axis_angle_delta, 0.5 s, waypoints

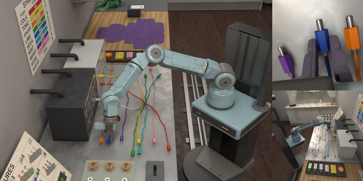R 714 -174 15, 31 28 -91, 67 -74 0, 16. Base. Camera 1356 788 1128, -53 -62 -58, -74 67 -3

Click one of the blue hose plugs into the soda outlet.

position: -1.0 -0.7 14.7; rotation: 0.00 0.01 -1.00 28.8; gripper: 0.0
base: 0.0 0.0 0.0
